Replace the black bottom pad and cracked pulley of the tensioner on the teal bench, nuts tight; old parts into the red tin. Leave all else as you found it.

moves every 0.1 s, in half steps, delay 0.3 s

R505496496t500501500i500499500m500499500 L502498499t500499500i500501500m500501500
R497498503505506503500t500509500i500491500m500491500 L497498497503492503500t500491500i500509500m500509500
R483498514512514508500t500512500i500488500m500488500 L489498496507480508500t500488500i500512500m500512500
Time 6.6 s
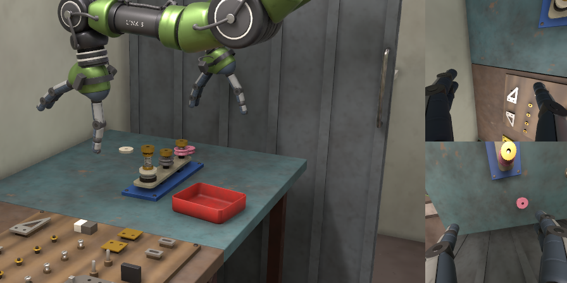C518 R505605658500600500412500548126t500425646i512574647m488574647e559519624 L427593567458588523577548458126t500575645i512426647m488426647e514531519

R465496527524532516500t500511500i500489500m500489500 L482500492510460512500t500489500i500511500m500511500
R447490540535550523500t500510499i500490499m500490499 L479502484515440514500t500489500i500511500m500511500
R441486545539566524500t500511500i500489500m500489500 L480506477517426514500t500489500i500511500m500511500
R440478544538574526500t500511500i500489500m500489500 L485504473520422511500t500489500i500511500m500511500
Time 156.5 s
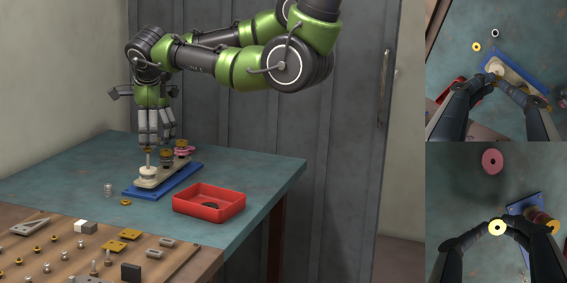C518 R466627651513599489576483437019t500481644i512517645m488518645e551538626 L464611595500600500486500599004t500512645i512491647m488489647e537551527

L502526499
L502552499
L502562499
L503554497
L502534496t500479489i500516491m500516492
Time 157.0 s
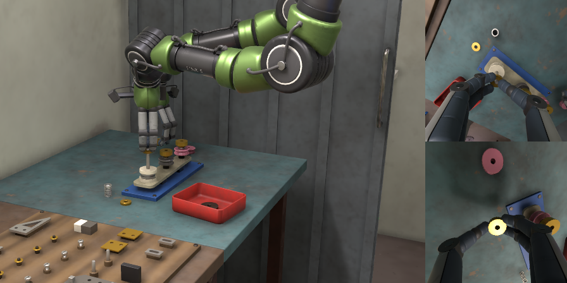C518 R466627651513599489576483437019t500481644i512517645m488518645e551538626 L464613595500600500486500599004t500512645i512491647m488489647e537551527

L503518497t500495497i500501497m500502497
Lt500507500i500491499m500492499
Lt500509501i500489500m500491500
Lt500511501i500489501m500491501
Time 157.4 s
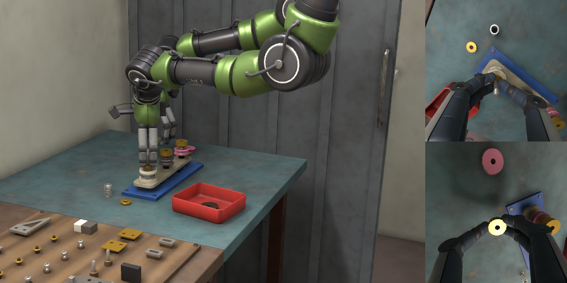C518 R466627651513599489576483437019t500481644i512517645m488518645e551538626 L464622595500600500486500599005t500512645i512491647m488489646e536550528

Lt500505501i500495501m500496501
L502498499t500501500
hold
hold
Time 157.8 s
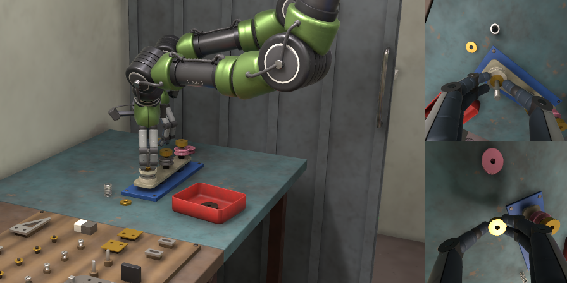C518 R466627651513599489576483437019t500481644i512517645m488518645e551538626 L464622595500600500486500599023t500521645i512481646m488481646e536551528

L502464499
L500432497
L492414497
L478422493t500501500i500499500m500499500
L446456486
L417496477
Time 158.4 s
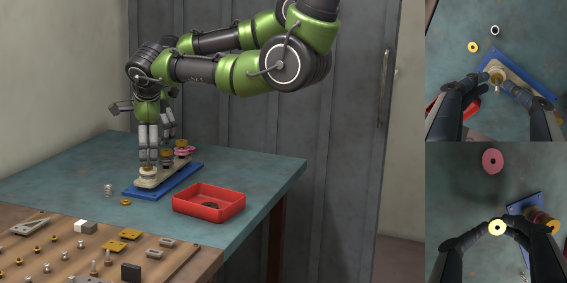C518 R466627651513599489576483437019t500481644i512517645m488518645e551538626 L464617595500600500486500599023t500521645i512480647m488480647e537551527

L403540473m500499500
L407570474
L433586481
L459584485
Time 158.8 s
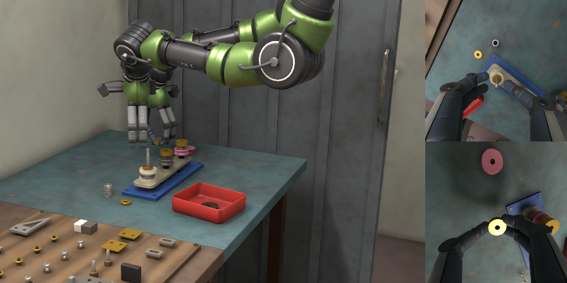C518 R466627651513599489576483437019t500481644i512517645m488518645e551538626 L456609593500600500486500599025t500522645i512479647m488480647e532549529

L482560492
hold
hold
hold
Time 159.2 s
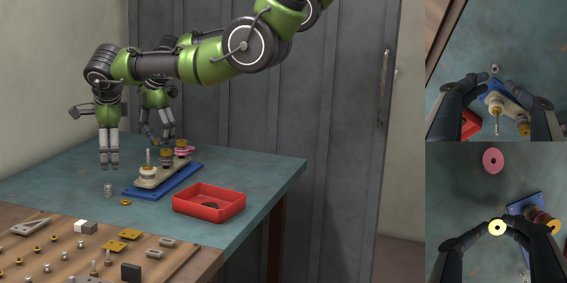C518 R466627651513599489576483437019t500481644i512517645m488518645e551538625 L443622590501600500486500599026t500522645i512479647m488479647e519543533

hold
hold
L503524500
L503548500
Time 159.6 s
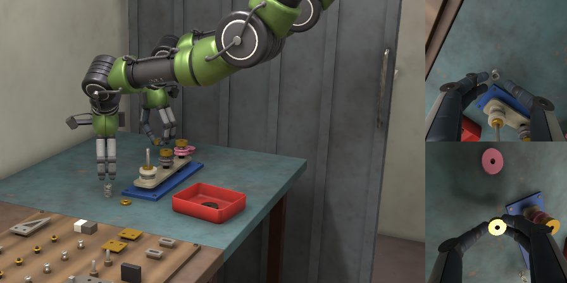C518 R466627651513599489576483437019t500481644i512517645m488518645e551538625 L442626589500600500486500599026t500522645i512479647m488479647e517542533

L503558500
L501548502
L503530500
hold
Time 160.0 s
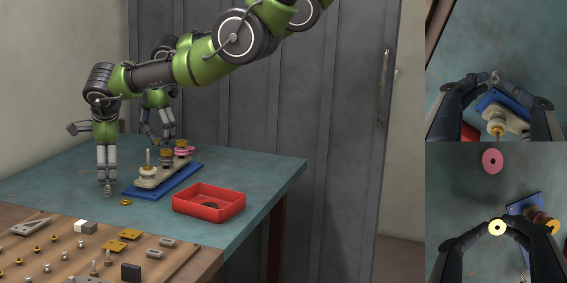C518 R466627651513599489576483437019t500481644i512517645m488518645e551538625 L442631589500600500486500599026t500522645i512479647m488479647e515540534

hold
Lt500496500i500505500m500505500
Lt500495500i500506500
Lt500495500i500506500m500505500
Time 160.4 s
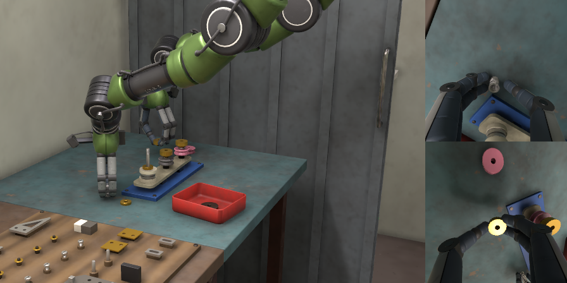C518 R466627651513599489576483437019t500481644i512517645m488518645e551538625 L442637590500600500486500599026t500522645i512479647m488479647e510537537

Lt500495500i500506500m500506500
Lt500495500i500506500m500506500
Lt500495500i500506500m500506500
Lt500495500i500506500m500506500
